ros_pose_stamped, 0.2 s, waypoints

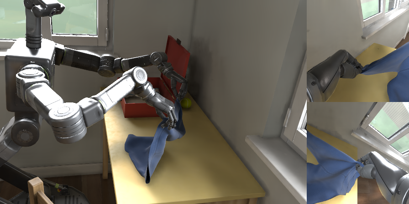R 526 -348 245, 9 0 -100, 95 -30 9, 0, tips 22 63 116, 21 86 129, 4 43 124, -13 69 122, -27 71 110. L 672 -67 222, -3 -43 -90, -89 43 -17, 0, tips 15 -44 124, 24 -48 125, 5 -49 127, -13 -47 122, -28 -49 109. Base. Camera 225 -1330 818, 22 88 -43, 97 -21 8
right_pose: {position: {x: 0.5256, y: -0.3480, z: 0.2447}, orientation: {x: 0.805, y: 0.591, z: 0.039, w: 0.027}}
right_gripper: {position: 0.0000}
right_thumb: {thumb_x: 0.0216, thumb_y: 0.0632, thumb_z: 0.1157}
right_index: {index_x: 0.0205, index_y: 0.0863, index_z: 0.1288}
right_middle: {middle_x: 0.0043, middle_y: 0.0427, middle_z: 0.1236}
right_ring: {ring_x: -0.0127, ring_y: 0.0691, ring_z: 0.1217}
right_little: {little_x: -0.0273, little_y: 0.0711, little_z: 0.1096}
left_pose: {position: {x: 0.6720, y: -0.0670, z: 0.2221}, orientation: {x: 0.503, y: -0.835, z: 0.181, w: 0.130}}
left_gripper: {position: 0.0000}
left_thumb: {thumb_x: 0.0145, thumb_y: -0.0436, thumb_z: 0.1238}
left_index: {index_x: 0.0238, index_y: -0.0479, index_z: 0.1249}
left_middle: {middle_x: 0.0051, middle_y: -0.0492, middle_z: 0.1270}
left_ring: {ring_x: -0.0128, ring_y: -0.0469, ring_z: 0.1216}
left_little: {little_x: -0.0279, little_y: -0.0489, little_z: 0.1088}
base: {forward: 0.0000, left: 0.0000, turn_left: 0.000}

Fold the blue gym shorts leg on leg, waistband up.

right_pose: {position: {x: 0.5296, y: -0.3495, z: 0.2413}, orientation: {x: 0.806, y: 0.591, z: 0.041, w: 0.023}}
right_thumb: {thumb_x: 0.0181, thumb_y: 0.0655, thumb_z: 0.1148}
right_index: {index_x: 0.0207, index_y: 0.0882, index_z: 0.1282}
right_middle: {middle_x: 0.0048, middle_y: 0.0398, middle_z: 0.1220}
right_ring: {ring_x: -0.0126, ring_y: 0.0692, ring_z: 0.1217}
right_little: {little_x: -0.0272, little_y: 0.0712, little_z: 0.1096}
left_pose: {position: {x: 0.6730, y: -0.0670, z: 0.2208}, orientation: {x: 0.503, y: -0.835, z: 0.181, w: 0.129}}
left_thumb: {thumb_x: 0.0179, thumb_y: -0.0675, thumb_z: 0.1127}
left_index: {index_x: 0.0187, index_y: -0.0332, index_z: 0.1183}
left_middle: {middle_x: 0.0046, middle_y: -0.0403, middle_z: 0.1220}
left_ring: {ring_x: -0.0128, ring_y: -0.0476, ring_z: 0.1215}
left_little: {little_x: -0.0278, little_y: -0.0489, little_z: 0.1088}
